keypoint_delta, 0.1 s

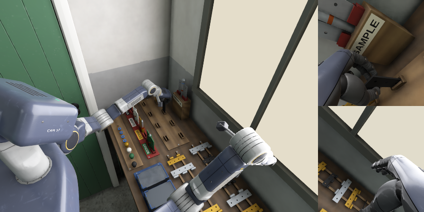R 301 579 355, 0 100 0, 83 0 55, 96, tips 15 -12 123, 21 106 124, 4 106 125, -13 107 122, -28 104 102. L 31 801 946, -11 94 33, -91 4 -42, 20, tips 15 -30 124, 24 -64 125, 6 -64 125, -10 -40 66, -21 -39 59. Base. Camera 1749, 0 66 75, 100 0 0

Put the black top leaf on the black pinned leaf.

R500500500500500500500500500 L500500500508500504494501497t500497500i500503500m500505500r500500500l500500500
